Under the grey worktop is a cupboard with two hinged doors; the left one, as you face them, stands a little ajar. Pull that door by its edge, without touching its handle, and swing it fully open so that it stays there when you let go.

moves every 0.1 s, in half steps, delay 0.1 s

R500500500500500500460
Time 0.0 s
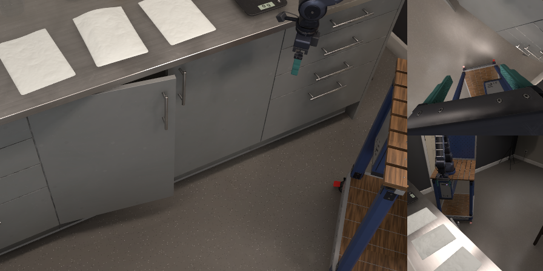C551 R598805572500600500529500596110e679652559

R488500500500498500460
R471500499500494500460
R442502495500490500460
R415502493500486500460
R389502494500482500460
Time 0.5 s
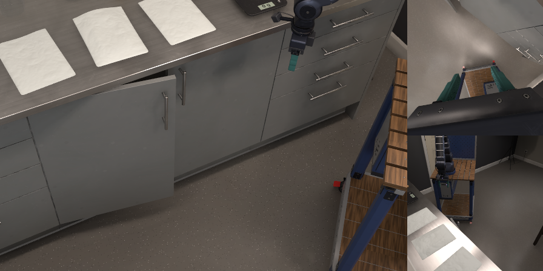C551 R593805572500600500526500597070e677653560

R369504493500478500460
R357504493500474500464
R351506492500474500500
R349506491500474500500
R347506489499474502500
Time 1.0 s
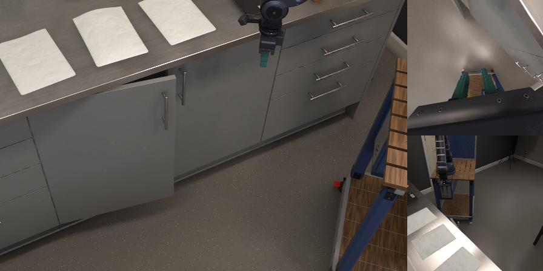C551 R567806571501600500510500599029e660660562

R346506491499474502500
R346506491501474503500
R348508492502474501500
R349508491502474501500
R348510492500474500500
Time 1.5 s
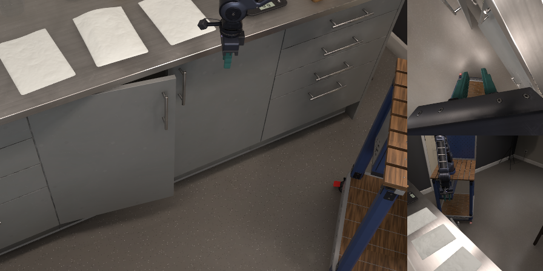C551 R538807569501600500493500600029e641673565

R348510492499474502500
R355510492499474502500
R367510492499476502500
R388510493499480502500
R407510495499484502500
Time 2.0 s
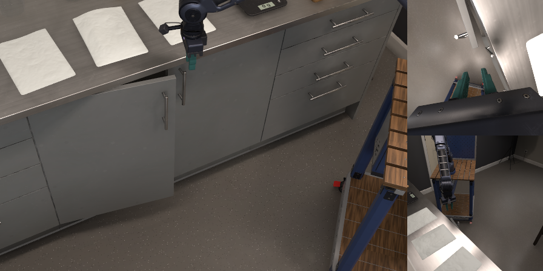C551 R510809567501600500476500597029e622691567

R430508495502488501500
R448506497502490501500
R467504496
hold
hold
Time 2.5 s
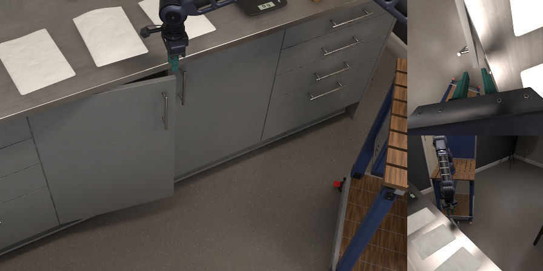C551 R497810567500600500469500595029e613703566

hold
hold
R500512500
R499524497
R499548497
R499564497
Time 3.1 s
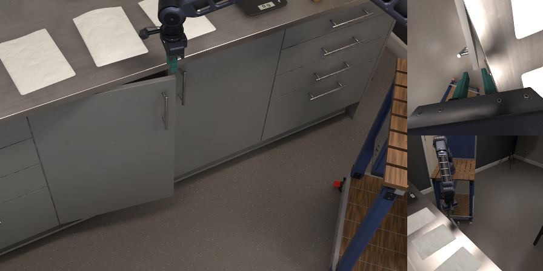C551 R497813567500600500468500595029e612704566

R500572500
R502572501
R500560500
R500544500500500500484
R500526500
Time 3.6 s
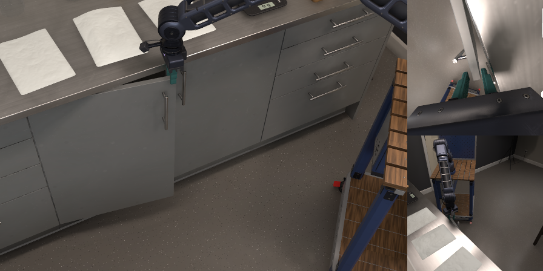C551 R497825566500600500468500595029e609710567

R500516500
R503508495500502500500
R506508487500504500500
R511508470500508500500
R516508451500512500500
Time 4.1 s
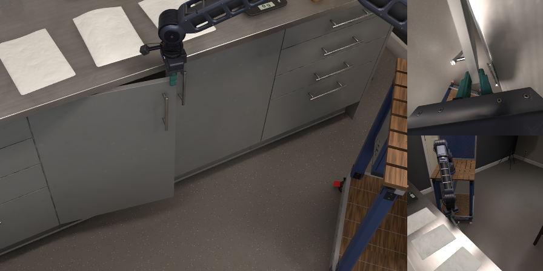C551 R497827565500600500470500595018e608711566

R521508426500518500500
R526508403500524500500
R526506380500530500500
R526506361498534499510
R519506348496536500503
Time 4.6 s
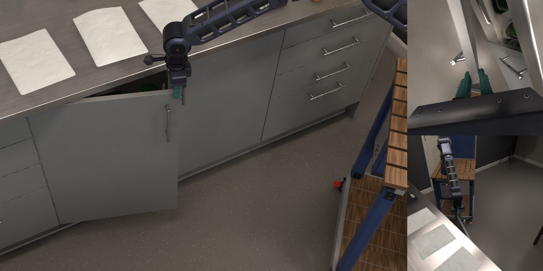C551 R501827550500600500483500599018e610707558

R514506342491538499500
R504504339486538501500
R496504336481540500506
R489498337477540503500
R482496337475540503500
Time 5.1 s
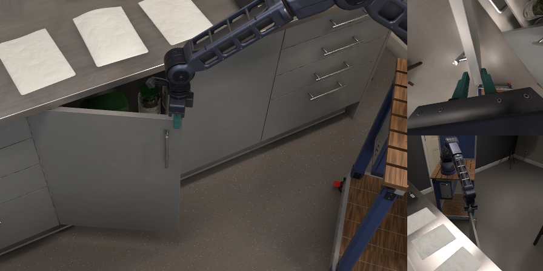C551 R503828520499600493509507599028e610706543

R474498339473538507500
R464498340470538507510
R454498344468538511503
R447498349467540513493
R441498354465538516500
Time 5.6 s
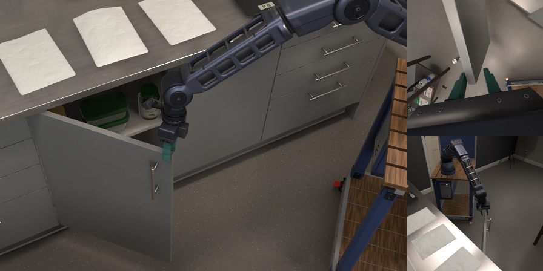C551 R496828488491597476533526591035e608711534

R436500363465538516500
R431500367464536520500
R424502375466536521510
R422500382466534526500
R417502389466534526514
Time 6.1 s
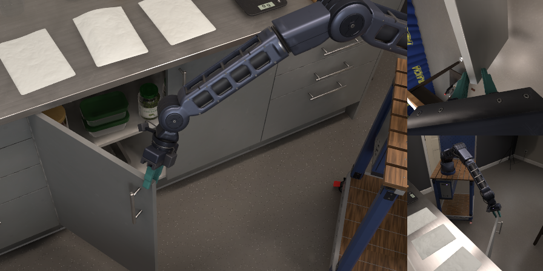C551 R483828462472587459549549572037e605719527

R413502396466534529500
R410504401468534530503
R407506406469532532500
R408504412470530534500
R408506424472530535500
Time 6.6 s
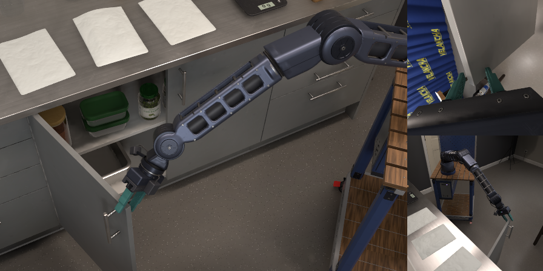C551 R467829442447570451551572547046e601732520

R412504433475528534500
R420498440476524532500
R426492448479522531500
R433484457482516529500
R438476463483514527500
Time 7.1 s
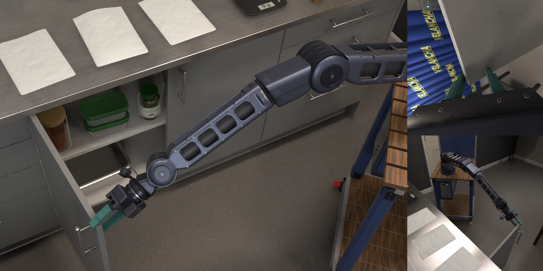C551 R451829429427549452541587526047e597752512

R444474469486510524500
R451476473487506522500
R458480477490504520500
R464484485491502518500
R471488490493502515500
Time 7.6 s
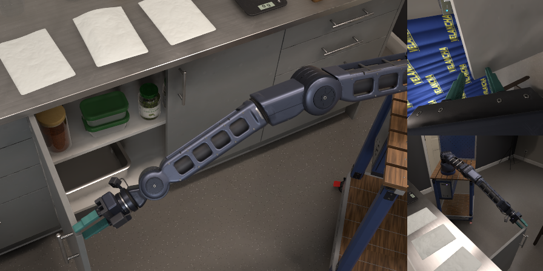C551 R441824423418533453529594516046e596770508

R478494494
hold
R495498497498500503500
hold
hold
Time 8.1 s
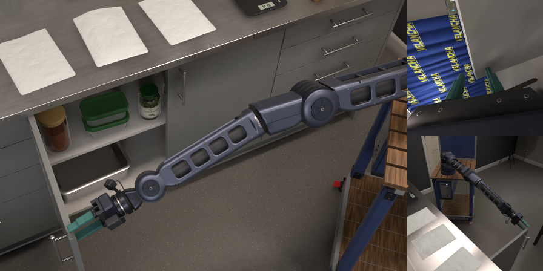C551 R438823422416528453524596514046e596781505

hold
hold
R498500499500500500522
hold
hold
hold
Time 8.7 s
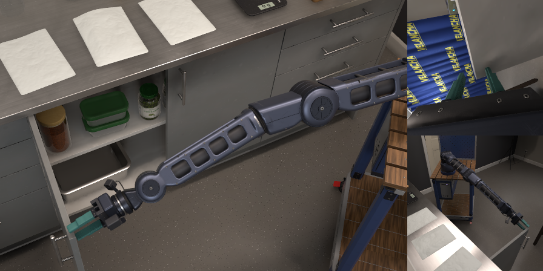C551 R438823422416527453524596514054e596781505

R501498498500500500540
R512496503502500497540
R525492508506500490521
R543484521510498483500
R558478532516500474500
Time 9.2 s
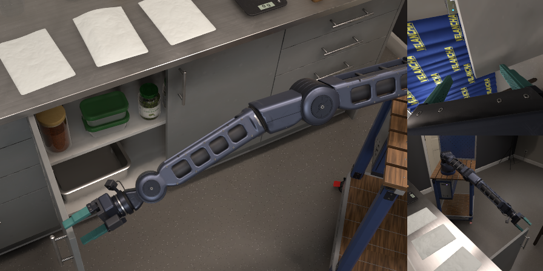C551 R439823422417529453525596514109e596777506

R573468546519500465500
R583458552522502460500
R578452557522502460500
R569450551522502464500
R554460538518502471500
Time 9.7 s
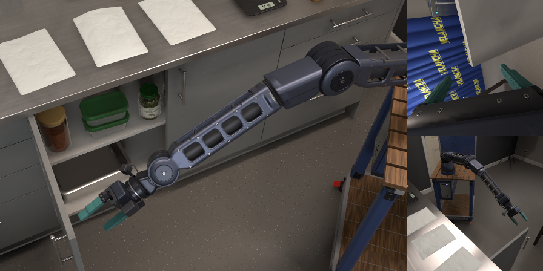C551 R452817429425550457544586525110e602743504

R541468525512502479500
R527480514508502486500
hold
hold
hold
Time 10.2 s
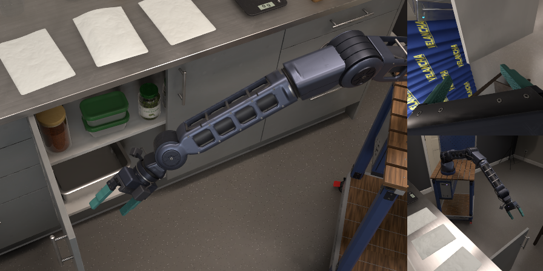C551 R460811434433563462555577531110e609730497

hold
hold
hold
hold
hold
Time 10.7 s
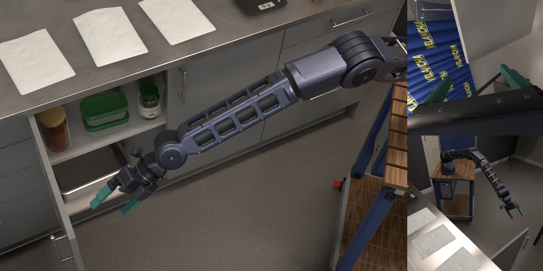C551 R460811434433564462556577531110e610730497

hold
hold
hold
hold
hold
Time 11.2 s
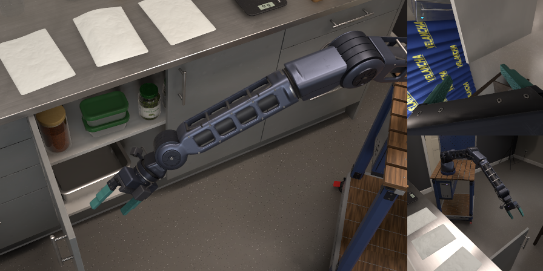C551 R460811434433564462556577531110e610730497

done
